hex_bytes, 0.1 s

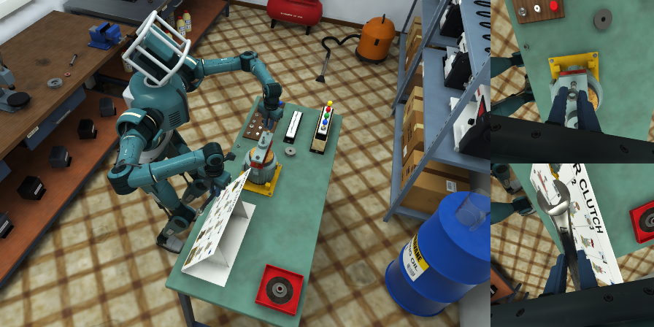R -69 1050 761, 0 100 0, 86 0 -50, 17. L 154 1114 1194, -1 100 1, 78 1 -62, 16. Base. Camera 2150, 3 76 65, 100 -4 0

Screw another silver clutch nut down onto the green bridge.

800800800800800800FFF7D580582A80280378EFF6800800800
